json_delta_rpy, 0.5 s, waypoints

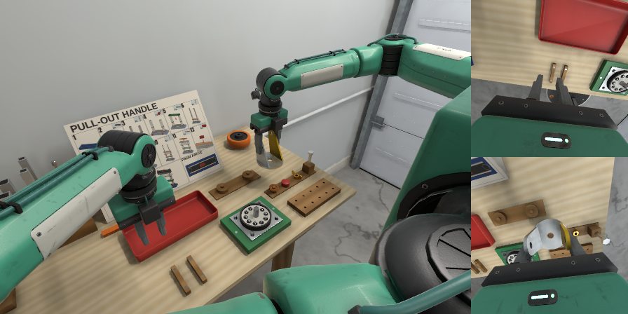R 587 -120 139, 0 0 -100, -8 -100 0, 63. L 495 317 150, 0 0 -100, -4 -100 0, 28. Base. Camera 103 403 598, 64 -51 -58, -64 -77 -2

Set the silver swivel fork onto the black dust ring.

{"right": {"position": {"x": -94.2, "y": 133.4, "z": -1.0}, "rotation": {"roll": 0.1, "pitch": -0.1, "yaw": 1.6}, "grip": 0.48}, "left": {"position": {"x": -0.3, "y": 0.6, "z": -0.9}, "rotation": {"roll": 0.0, "pitch": 0.1, "yaw": 0.0}}}
